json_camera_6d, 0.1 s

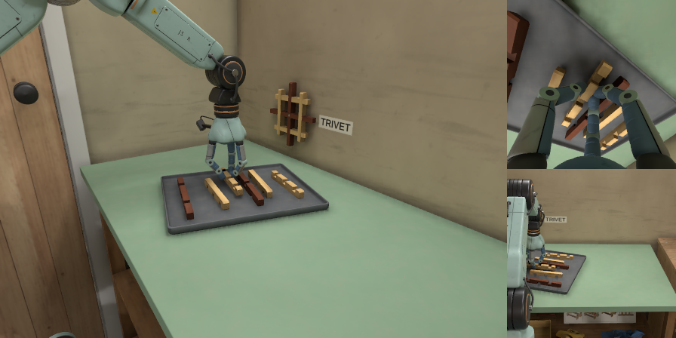R -64 12 823, 0 93 36, 92 -15 37, 7, tips 0 -16 146, 5 8 143, -6 8 142. Camera 332, 0 -94 -35
{"arm": {"position": [-0.064, 0.012, 0.823], "rotation": [-0.401, -0.330, 0.854, 0.916, -0.145, 0.374], "gripper": 0.007, "thumb": [0.000, -0.016, 0.146], "index": [0.005, 0.008, 0.143], "middle": [-0.006, 0.008, 0.142]}}

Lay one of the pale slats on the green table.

{"arm": {"position": [-0.064, -0.005, 0.817], "rotation": [-0.401, -0.328, 0.855, 0.916, -0.144, 0.374], "gripper": 0.007, "thumb": [0.000, 0.008, 0.133], "index": [-0.009, -0.010, 0.130], "middle": [0.012, -0.006, 0.128]}}
